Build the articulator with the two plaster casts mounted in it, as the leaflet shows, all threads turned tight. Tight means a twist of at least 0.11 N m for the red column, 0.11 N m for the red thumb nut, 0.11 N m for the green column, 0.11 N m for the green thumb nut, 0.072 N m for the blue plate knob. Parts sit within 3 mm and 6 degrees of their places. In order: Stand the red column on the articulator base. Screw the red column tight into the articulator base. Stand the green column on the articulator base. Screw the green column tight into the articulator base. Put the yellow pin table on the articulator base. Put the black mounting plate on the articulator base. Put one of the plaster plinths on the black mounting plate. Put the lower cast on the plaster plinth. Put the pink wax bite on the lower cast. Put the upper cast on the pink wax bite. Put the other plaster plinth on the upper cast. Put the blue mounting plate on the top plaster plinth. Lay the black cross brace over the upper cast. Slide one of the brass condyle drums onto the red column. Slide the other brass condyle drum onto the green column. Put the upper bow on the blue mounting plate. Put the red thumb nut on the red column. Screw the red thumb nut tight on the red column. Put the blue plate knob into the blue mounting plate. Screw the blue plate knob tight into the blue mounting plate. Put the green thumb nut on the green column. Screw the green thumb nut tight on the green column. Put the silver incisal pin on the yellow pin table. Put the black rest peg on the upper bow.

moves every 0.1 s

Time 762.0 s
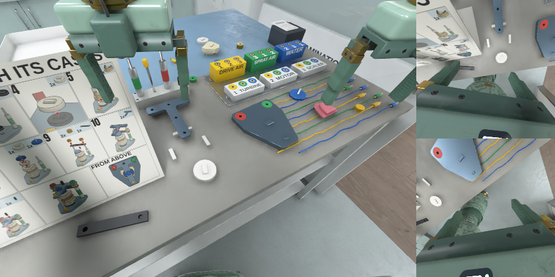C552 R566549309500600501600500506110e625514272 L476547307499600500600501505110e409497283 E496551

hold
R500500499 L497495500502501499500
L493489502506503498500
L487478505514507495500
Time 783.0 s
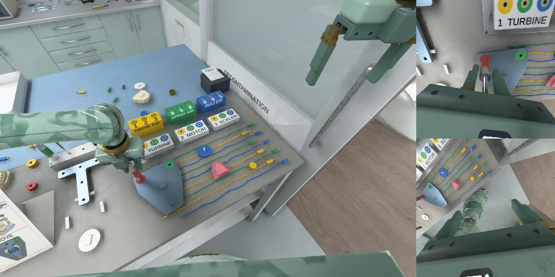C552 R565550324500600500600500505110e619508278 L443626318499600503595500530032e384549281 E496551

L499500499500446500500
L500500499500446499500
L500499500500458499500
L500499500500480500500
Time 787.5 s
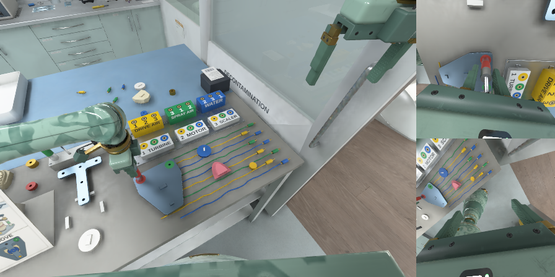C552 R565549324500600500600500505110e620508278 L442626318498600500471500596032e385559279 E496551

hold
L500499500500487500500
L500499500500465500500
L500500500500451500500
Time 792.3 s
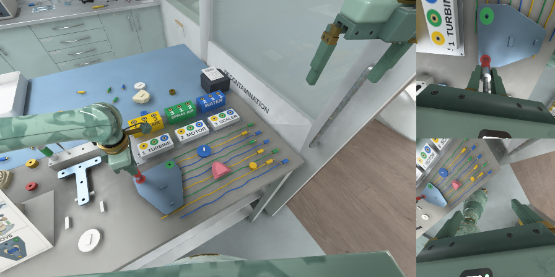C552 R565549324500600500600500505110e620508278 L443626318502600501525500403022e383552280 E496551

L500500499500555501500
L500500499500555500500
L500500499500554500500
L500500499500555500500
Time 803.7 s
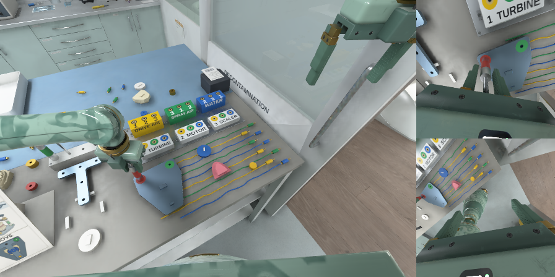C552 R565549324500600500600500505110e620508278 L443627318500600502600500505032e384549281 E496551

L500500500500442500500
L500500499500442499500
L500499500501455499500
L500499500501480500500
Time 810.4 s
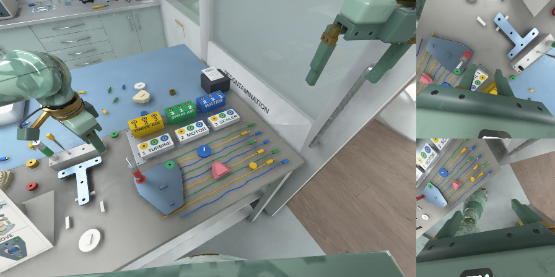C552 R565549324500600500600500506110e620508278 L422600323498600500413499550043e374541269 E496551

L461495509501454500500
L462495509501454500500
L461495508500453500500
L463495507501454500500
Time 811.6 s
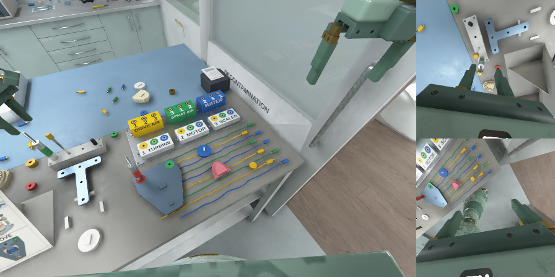C552 R565549324500600501600500505110e619507278 L368594335500600500503500400043e370535263 E496551

L476510504500480501500
L491513502500491501500
L499508500
L501502500
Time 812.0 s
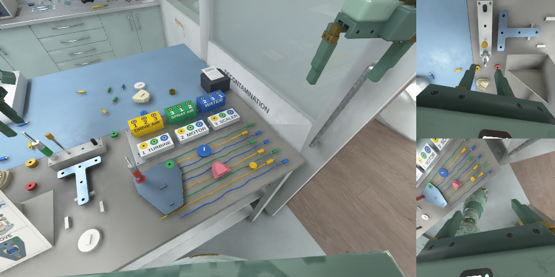C552 R565549324500600500600500505110e619507278 L362598336500600500523500403043e372537265 E496551

hold
hold
hold
L501506500
L501513500499500500500
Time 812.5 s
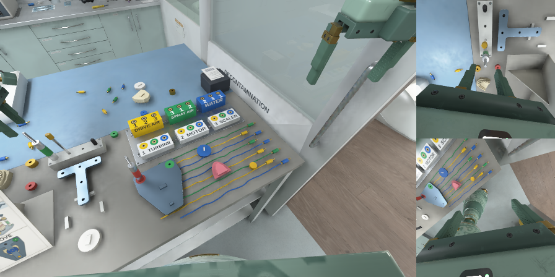C552 R565549324500600500600500505110e619507278 L362599337500600500523500403043e372537265 E496551

L501520500
L500524500
L500527500
L500527500
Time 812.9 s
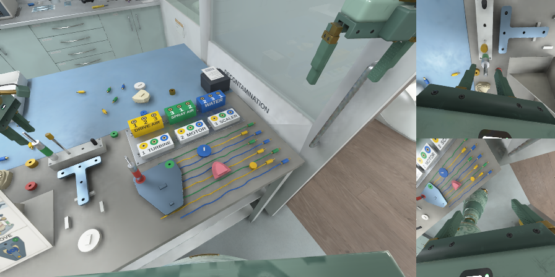C552 R565549324500600500600500506110e619507278 L362610337500600499523499403043e373541267 E496551

L500527499e503507504
L500525499
L500519500
L500512500
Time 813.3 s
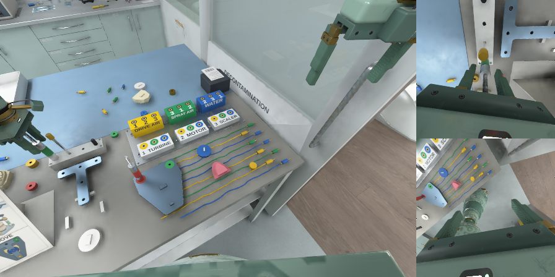C552 R565549324500600500600500506110e620508278 L362621337500600499523499403043e374545269 E496551

L501505499
L500501499
hold
hold
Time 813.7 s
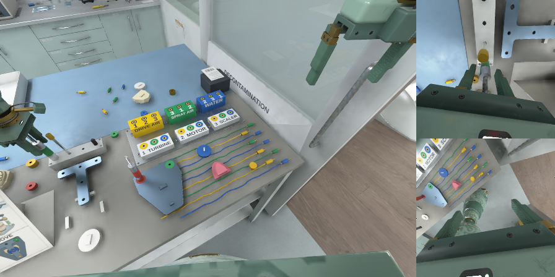C552 R565549324500600500600500505110e620508278 L362622337500600499523500403043e374546269 E496551

L501500500500500500472
hold
L500499500
hold
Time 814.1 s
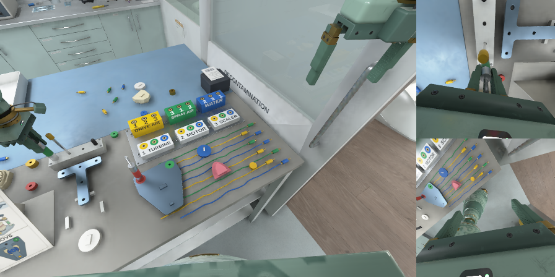C552 R565549324500600500600500505110e620508278 L362622337500600499523500403021e374546269 E496551

hold
hold
L500490500500500500490
L500479500
L501463499500497500500
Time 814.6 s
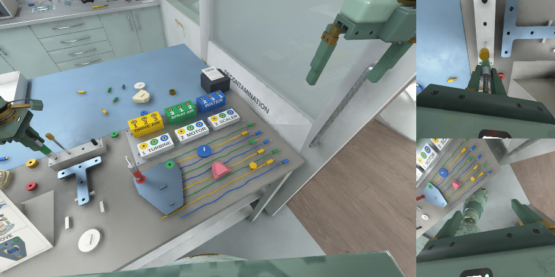C552 R565549324500600500600500505110e620508278 L362618337500600499523500403021e374544268 E496551

L501448499500494500500
L501439500500492500500
L503438500500490500500
Re500500500 L509438499500489500500e500474498
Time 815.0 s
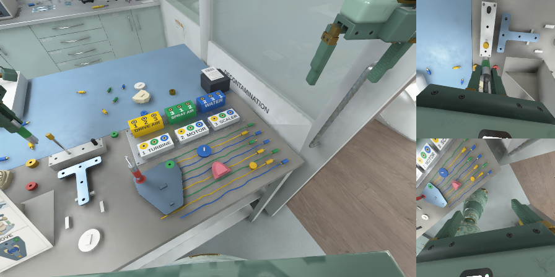C552 R565549324500600500600500505110e620508278 L363594337499600500534500406021e372536265 E496551

L517440499500489499500e502472499
L528445499500488499500e503477501
L537452498499487500500e505477502
L547462498499487500500
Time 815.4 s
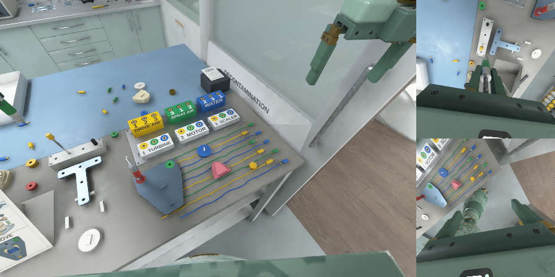C552 R565549324500600500600500505110e620507278 L374570336500600500551500414021e373525265 E496551

L556472498500486500500
L560483498500486500500
L563491497500486499500
L563496497499486499500
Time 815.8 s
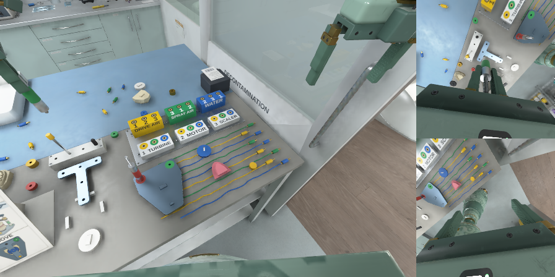C552 R565549324500600500600500505110e619508278 L399562335499600501568501426021e376517268 E496551

L563498497499485499500
L564500497500485499500
L565500497500485499500
L563503497500486499500
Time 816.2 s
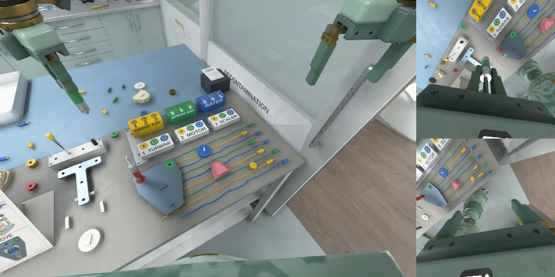C552 R565549324500600500600500505110e620508278 L426562334499600500582500443021e385511276 E496551

L564507497500486499500
L561514497500486499500
L557524497500486499500
L548536497500487499500e529504523
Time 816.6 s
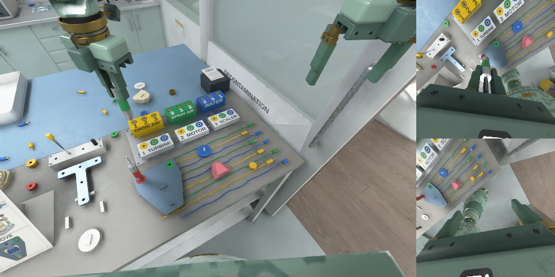C552 R565549324500600500600500505110e619508278 L452569333499600500593501462021e398507286 E496551

L540545497500487499500
L529553498501488499500
L519560498501488500500
L510561499500489499500
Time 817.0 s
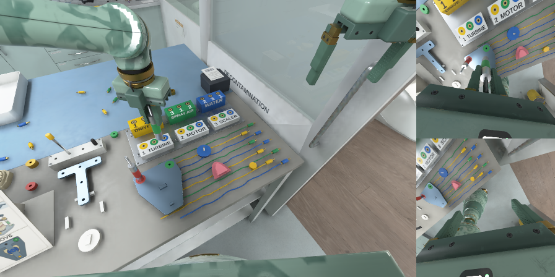C552 R565549324500600500600500505110e619507278 L465591332499600500598501480021e408515295 E496551

L504561499500490499500
L501556499500491500500
L500549499501493500500
L500535499
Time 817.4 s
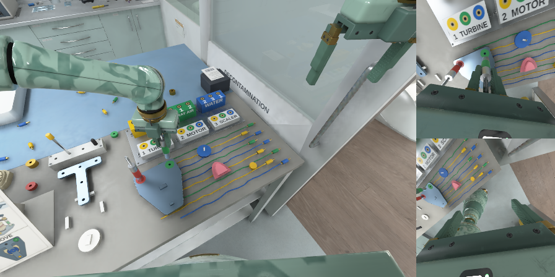C552 R565549324500600500600500505110e619507278 L466615332499600499600501493021e411528300 E496551

L501520499
L500509499
hold
hold
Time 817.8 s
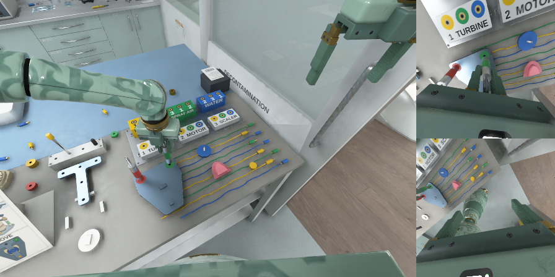C552 R565549324500600500600500505110e619508278 L467621332500600500600500493021e412532301 E496551

hold
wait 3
L498503500500500499500
L496506501500500498500
L497507500
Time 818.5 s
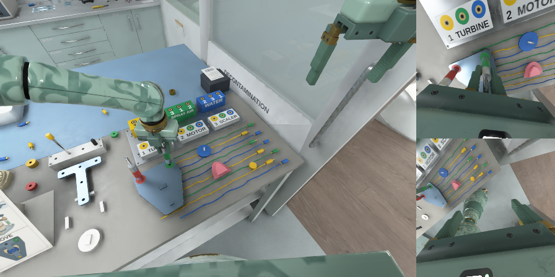C552 R565549324500600500600500505110e619508278 L466623332501600500600499494021e410533300 E496551

L499507499
L500505499
L500502500
L500501500
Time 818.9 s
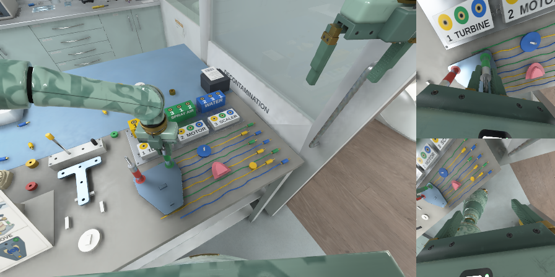C552 R565549324500600500600500505110e619508278 L465625332501600500600499493021e410535300 E496551

hold
hold
L500499499
L500499499500504500500
L500500499500524500500
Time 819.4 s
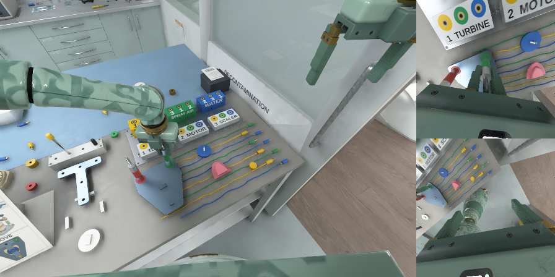C552 R565549324500600500600500505110e619508278 L465625332501600500600499491021e410535300 E496551

L500502499500546500500
L499502500499557500500
L499501500499558500500e498511499
L500501499500558499500
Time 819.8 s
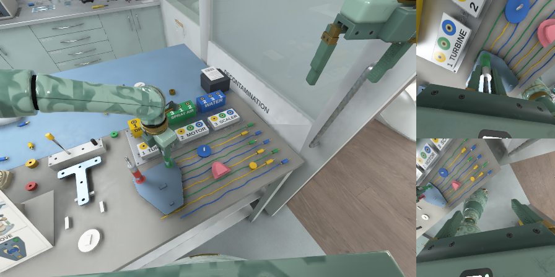C552 R565549324500600500600500505110e619507278 L465626332500600499564499423021e409540300 E496551

L500500499500558499500
L500500499499558499500
L500500499499559499500
L500500499499558500500
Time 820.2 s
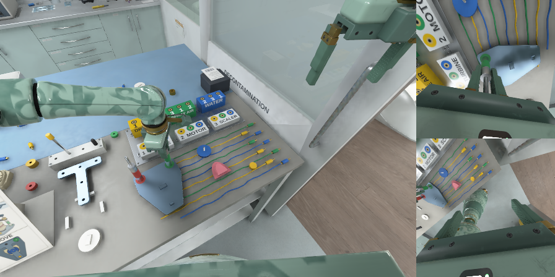C552 R565549324500600500600500505110e619508278 L465626333500600499481499402021e407545299 E496551

L501500499499558500500e500507499
L501500499499559500500
L501500499500559500500
L501500499500558500500
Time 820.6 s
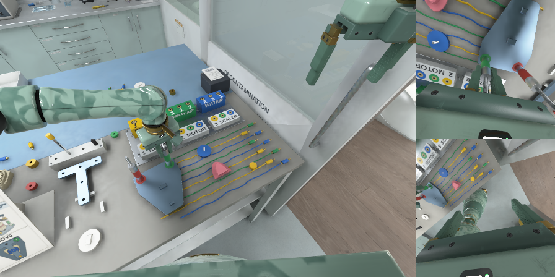C552 R565549324500600500600500505110e620508278 L465626333499600499412499453021e407549298 E496551

L501500498500558500500
L501500498500558500500
L501500498500559500500
L501500498500558500500e500506499
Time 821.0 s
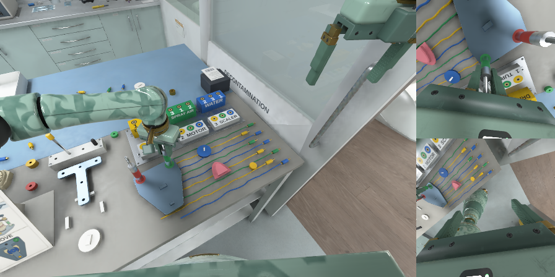C552 R565549324500600500600500505110e620508278 L466626333499600500408499540021e406553297 E496551

L501500498500557500500
L501500497500559500500
L501500497500554500500
L501500497500534500500
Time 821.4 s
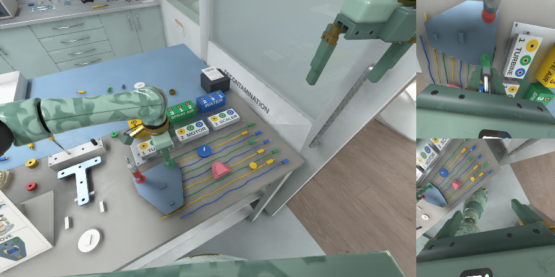C552 R565549324500600500600500505110e620507278 L466626333499600501470499595021e406556295 E496551

L501500497500512500500
hold
hold
L501501497500500500511
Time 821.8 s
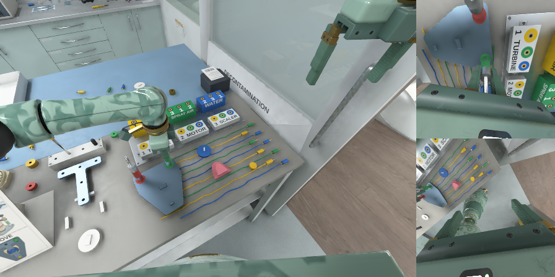C552 R565549324500600500600500505110e620507278 L466626333499600501481499598021e406557295 E496551

hold
hold
hold
L500499501500495500500
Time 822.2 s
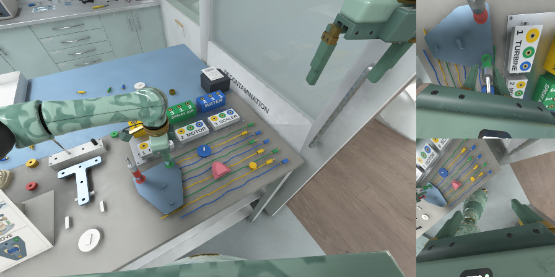C552 R565549324500600500600500505110e619508278 L466626332499600501481499598032e406557296 E496551

L499499500500476500500
L499499500500455500500
L499499500500445500500
L500499500500444500500e501489503
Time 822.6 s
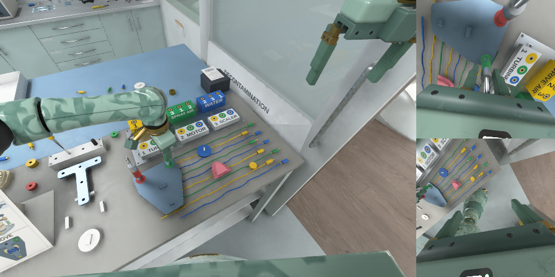C552 R565549324500600500600500505110e619508278 L465626332499600500431499572032e406555296 E496551

L500500499500444500500
L500499499500444501500
L500499499500445501500
L500499500500444500500
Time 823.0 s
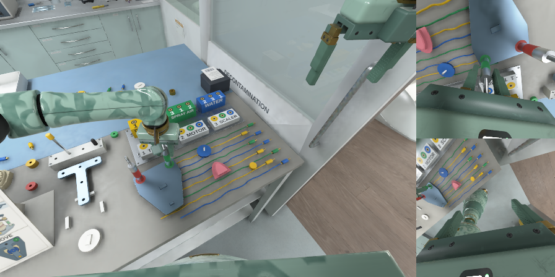C552 R565549324500600500600500505110e619508278 L465626332499600499400499495032e407551298 E496551

L500500500500444500500
L500500500500445500500
L501499499500444500500e503489503
L500499499499444500500
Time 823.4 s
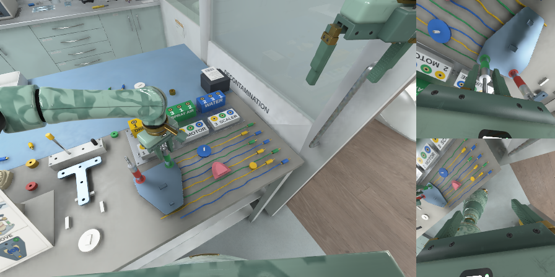C552 R565549324500600500600500505110e620508278 L466626332500600499439499421032e407547298 E496551

L500499500500444500500
L500500500500445500500
L500500500500445500500
L500499500499444500500e504488503
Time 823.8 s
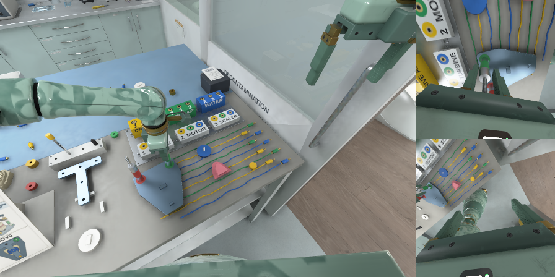C552 R565549324500600500600500505110e620508278 L466626332501600499520499402032e408544299 E496551

L500499499499444500500
L500499500500444500500
L501499500500444500500
L500499499500444500500
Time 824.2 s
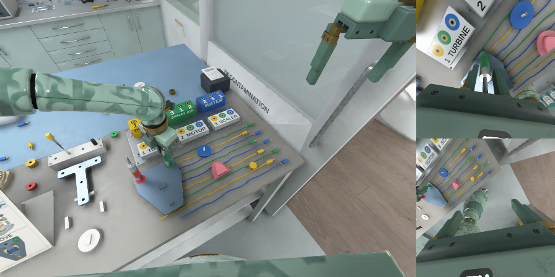C552 R565549324500600500600500505110e619507278 L466626332502600499587498451032e410538300 E496551

L500499500500444500500
L500500500500444500500
L500500500500444500500e507487502
L500499500500448500500
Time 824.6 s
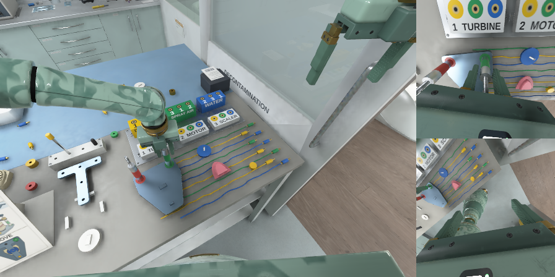C552 R565549324500600500600500505110e619507278 L466626332501600501594499534032e412534301 E496551

L500499500500467500500
hold
hold
hold
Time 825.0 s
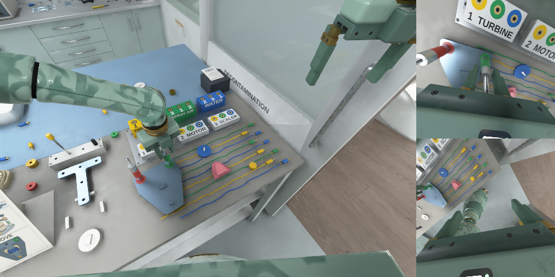C552 R565549324500600500600500506110e620508278 L466626332501600501581499559032e414532301 E496551

hold
L500499500500500500484
hold
hold
hold
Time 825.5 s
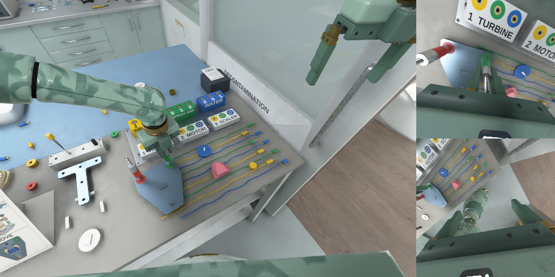C552 R565549324500600500600500505110e620508278 L466626333501600501580499559021e414532301 E496551

L500500499500504499500
L500500499500524499493
L501500499500545500504
L501500499500554499500
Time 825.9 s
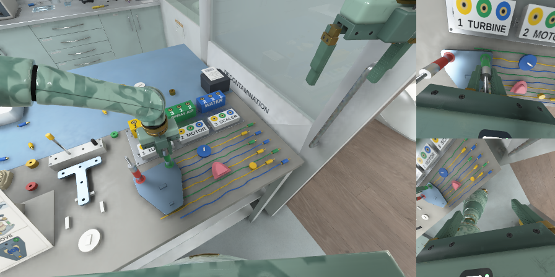C552 R565549324500600500600500505110e620508278 L465626332501600500596499527021e412534301 E496551

L501500499500556499500e494510498
L501500499500557499500
L501500499500556499500
L501500499500556499500
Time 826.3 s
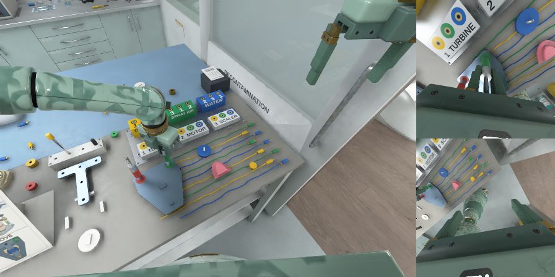C552 R565549324500600500600500505110e620507278 L465626332501600499584499445021e410539300 E496551

L501500499500556499500
L502500499500556499500
L502500498500555500500
L502500498499556500500e500509499
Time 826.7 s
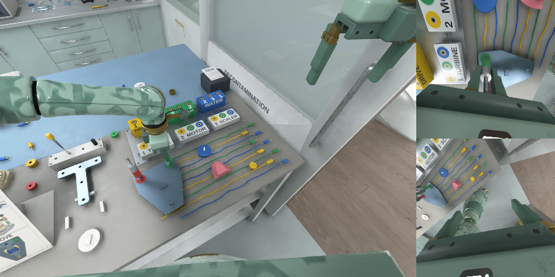C552 R565549324500600500600500505110e620507278 L465626333500600499514499401021e408544299 E496551

L502500498499556500500
L501500497499556500500
L501500497499557500500
L501500497499557500500e500508499
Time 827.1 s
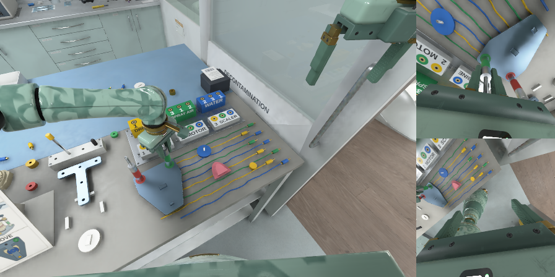C552 R565549324500600500600500506110e620508278 L465626333499600499434499425021e407548298 E496551

L501500497499557500500
L501500497499556500500
L501500497499556500500
L500500497500556500500
